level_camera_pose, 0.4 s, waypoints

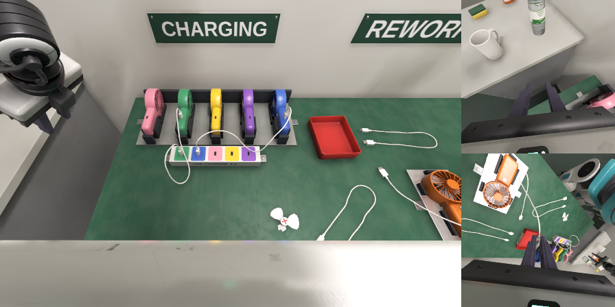R 497 279 220, -56 82 9, -77 -49 -41, 11. L -392 335 296, -54 82 20, 34 0 94, 38. Base. Head 0 58. Camera 530, 0 85 53, 100 0 0
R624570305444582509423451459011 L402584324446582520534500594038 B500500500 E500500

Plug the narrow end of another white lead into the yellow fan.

R621569305444582510422451461000 E501500
